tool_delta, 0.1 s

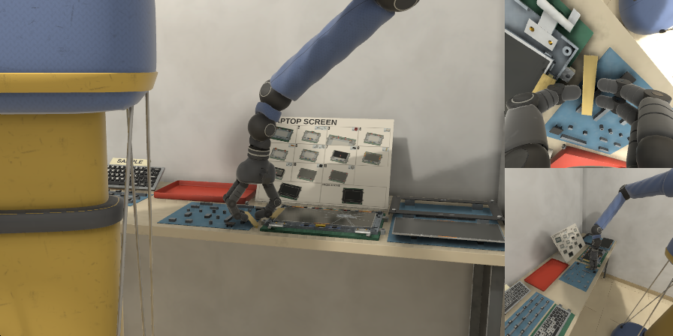R -6 438 1617, -12 99 9, -94 -8 -32, 24, tips 0 -24 158, 15 22 160, -15 22 160. Base. Camera 442, 0 18 98, 100 0 0

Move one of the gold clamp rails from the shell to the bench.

R501500501500500500498t500502500i500498500m500498500
